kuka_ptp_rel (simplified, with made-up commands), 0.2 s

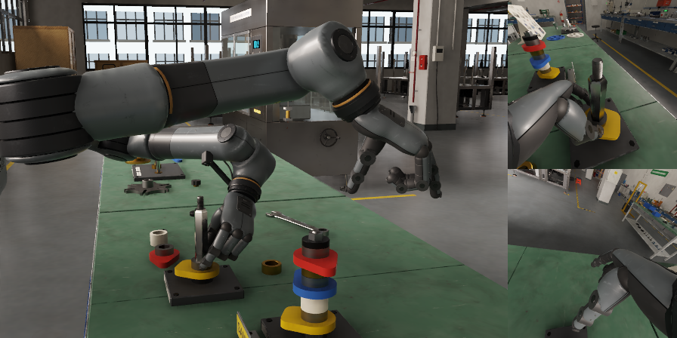R joints 67 80 -57 88 72 -66 65, 698 -404 234, 10 24 -97, 85 -53 -5, 71, tips 17 -13 122, 29 105 124, 6 45 84, -13 42 85. L joints 69 16 -57 68 107 -81 -22, 483 -132 56, -53 8 -84, 3 100 7, 19, tips 17 -22 123, 26 -71 125, 6 -45 64, -14 -43 56. Torso joints 627. Base. Camera 274 -1059 415, 30 93 -20, 95 -31 0

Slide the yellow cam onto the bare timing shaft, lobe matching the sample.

R: GRIP(70.7)
R: SET_ring({ring_x 0.0, ring_y 0.3, ring_z -1.4})
L: GRIP(4.7)
